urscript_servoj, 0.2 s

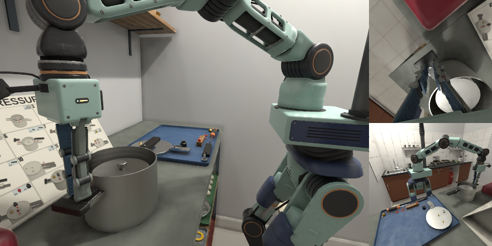R joints -33 62 27 55 -26 68 -10, 491 472 936, 0 0 -100, 93 -38 0, 16. Torso joints 402. Base. Camera 235 719 1124, 25 -94 -23, -97 -26 2
servoj([-0.5847, 1.0831, 0.4797, 0.9596, -0.4520, 1.1891, -0.1780])
rq_move(226)
set_torso([0.402])
set_base([0.000, 0.000, 0.0000])

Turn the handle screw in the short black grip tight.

servoj([-0.5563, 1.0981, 0.5503, 0.9581, -0.5197, 1.2049, -0.5771])
